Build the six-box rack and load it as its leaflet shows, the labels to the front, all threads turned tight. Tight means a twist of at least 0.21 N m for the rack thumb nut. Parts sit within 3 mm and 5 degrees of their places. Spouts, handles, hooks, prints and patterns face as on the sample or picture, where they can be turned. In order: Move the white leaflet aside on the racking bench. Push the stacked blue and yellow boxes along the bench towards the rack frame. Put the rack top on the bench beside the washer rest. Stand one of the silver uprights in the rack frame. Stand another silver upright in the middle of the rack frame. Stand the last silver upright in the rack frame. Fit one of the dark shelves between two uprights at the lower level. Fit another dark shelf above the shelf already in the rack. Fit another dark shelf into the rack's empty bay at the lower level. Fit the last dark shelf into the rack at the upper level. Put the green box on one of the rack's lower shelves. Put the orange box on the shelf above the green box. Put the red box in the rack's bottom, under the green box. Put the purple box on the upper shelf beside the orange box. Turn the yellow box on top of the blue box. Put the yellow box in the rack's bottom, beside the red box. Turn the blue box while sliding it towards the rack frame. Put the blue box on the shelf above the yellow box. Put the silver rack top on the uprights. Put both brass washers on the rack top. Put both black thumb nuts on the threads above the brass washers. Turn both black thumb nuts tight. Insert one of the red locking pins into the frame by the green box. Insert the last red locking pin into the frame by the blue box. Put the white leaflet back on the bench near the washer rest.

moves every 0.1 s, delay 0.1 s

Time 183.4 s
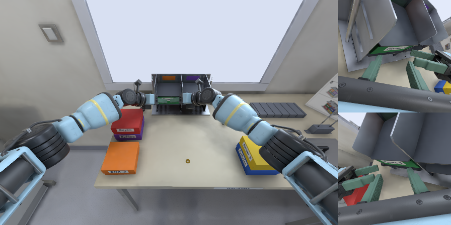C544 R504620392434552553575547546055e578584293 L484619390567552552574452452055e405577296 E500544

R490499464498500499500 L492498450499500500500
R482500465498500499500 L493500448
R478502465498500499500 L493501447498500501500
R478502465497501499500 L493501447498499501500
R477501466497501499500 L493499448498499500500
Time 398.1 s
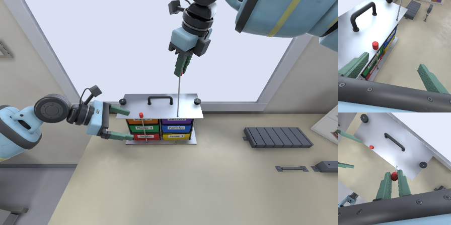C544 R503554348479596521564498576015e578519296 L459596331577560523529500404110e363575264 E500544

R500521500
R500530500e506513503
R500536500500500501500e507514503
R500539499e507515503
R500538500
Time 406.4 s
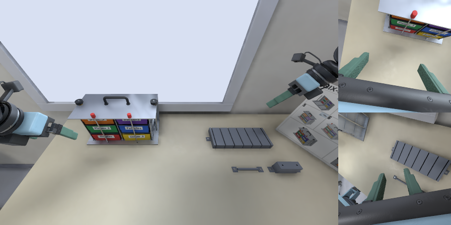C544 R587583343452587514576533557041e630545260 L408587311501593537600500499110e350553243 E500544

B500461500
B500460500
B500460500
B501460500
B501461500
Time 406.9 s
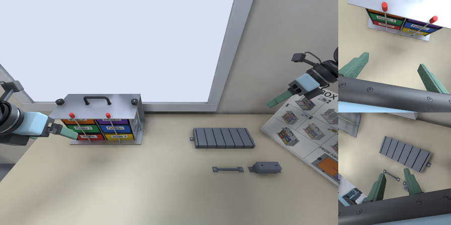C543 R587583343452587514576533557041e630545261 L408587312501593537600500499110e350553243 E500544

B500462501
B500462501
B500463500
B500464500
B500465500
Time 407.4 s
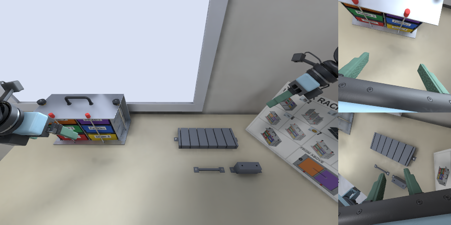C544 R587583343452587514576533557041e630545261 L408587311501593537600500499110e350553243 E500544

B501467500
B501469500
B500470500
B500472500
B500474500
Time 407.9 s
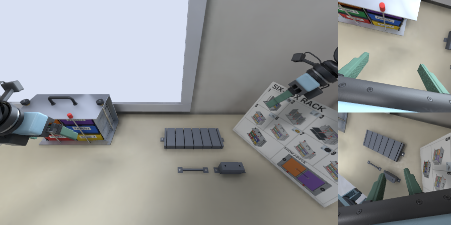C544 R587583343452587514576533557041e630545261 L408587311501593537600500499110e350553243 E500544

B500476501
B500478501
B500481500
B500484500
B500486500
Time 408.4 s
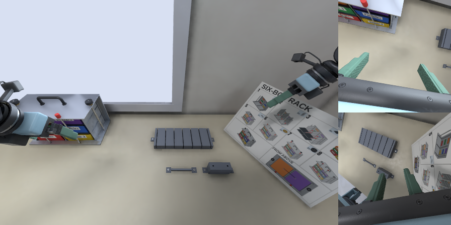C544 R587583343452587514576533557041e630545261 L408587311501593537600500499110e350553243 E500544

B500488500
B501491500
B501494500
B500496500
hold
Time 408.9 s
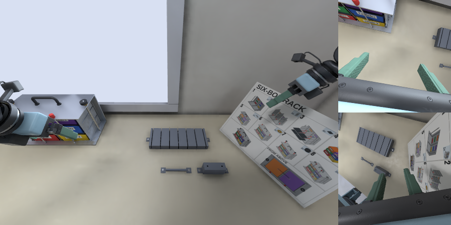C544 R587583343452587514576533557041e630545260 L408587311501593537600500499110e350553243 E500544

hold
hold
hold
hold
hold
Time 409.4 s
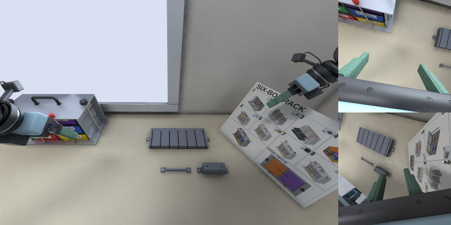C544 R587583343452587514576533557041e630545261 L408587311501593537600500499110e350553243 E500544

R511496499499501501500
R524492499499502503500
R538489499498503505500
R547487498497504505500
R550485498497504506500
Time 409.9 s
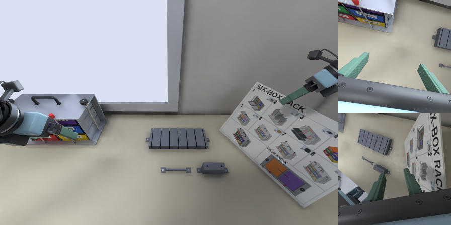C544 R602579342448584513576539552041e631545259 L408587311501593537600500499110e350553243 E500544

R551486498498504506500
R550494499498505506500e496496508
R547503499497504505500e492497513
R537509499498503504500
R525513499498502502500
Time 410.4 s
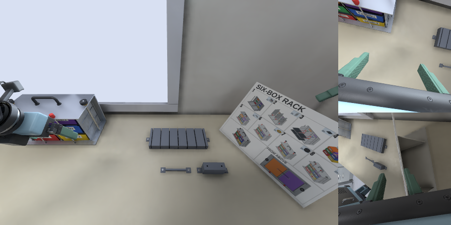C544 R627577340440579514575549545041e629544263 L408587311501593537600500499110e350553243 E500544

R512508500
hold
R500500500500500500500
hold
hold
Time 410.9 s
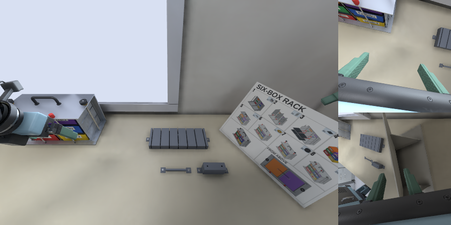C544 R631579340439578514575550544041e627545266 L408587311501593537600500499110e350553243 E500544

hold
hold
R493509502500501500500
R486519503
R483524503500501499500
R483522504
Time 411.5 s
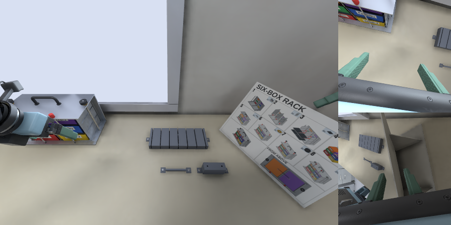C544 R626586341440579514575550543041e629548263 L408587311501593537600500499110e350553243 E500544

R483520504
R486518503
R492511501
hold
hold
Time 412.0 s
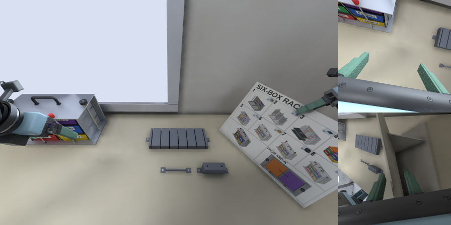C544 R620593343440579514576550543041e630551261 L408587311501593537600500499110e350553243 E500544

R500500500500500500493
hold
R500500500500500500493
R500500500500500500493
hold
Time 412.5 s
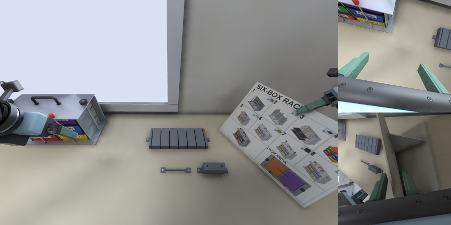C544 R620593343440579514576550543027e630551261 L408587311501593537600500499110e350553243 E500544

R500500500500500500493
hold
R500500500500500500493
hold
R500500500500500500496
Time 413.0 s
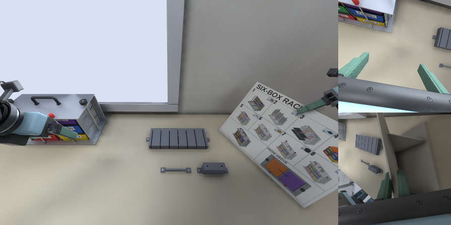C544 R620593343440579514576550543013e630551261 L408587311501593537600500499110e350553243 E500544

hold
R501501500500500500497
hold
hold
hold
R501501501500500500497
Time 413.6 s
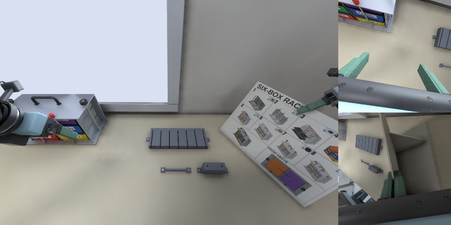C544 R620593343440579515576550543003e630551261 L408587311501593537600500499110e350553243 E500544

hold
hold
R500501500500500500504
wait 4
R500491500 L500499500
R498480499 L500498500
R487475493500497501500e503489493 L500496500
